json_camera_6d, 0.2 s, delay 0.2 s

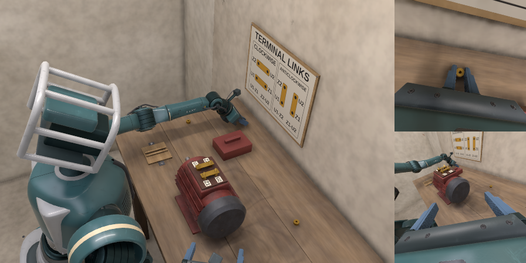R 48 299 953, 22 -33 92, 98 8 -20, 110. L 206 -45 1687, 66 38 65, 34 61 -71, 18. Base. Camera 1074, 0 -76 -65
{"right": {"position": [0.048, 0.299, 0.953], "rotation": [0.004, -0.940, -0.342, 0.977, 0.078, -0.201], "gripper": 0.110}, "left": {"position": [0.206, -0.045, 1.687], "rotation": [0.666, -0.693, -0.276, 0.343, 0.613, -0.712], "gripper": 0.018}, "base": [0.000, 0.000, 0.000]}

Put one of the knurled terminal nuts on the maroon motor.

{"right": {"position": [0.048, 0.299, 0.953], "rotation": [0.004, -0.940, -0.342, 0.977, 0.078, -0.201], "gripper": 0.110}, "left": {"position": [0.196, -0.067, 1.622], "rotation": [0.690, -0.646, -0.327, 0.246, 0.634, -0.733], "gripper": 0.000}, "base": [0.000, 0.000, 0.000]}
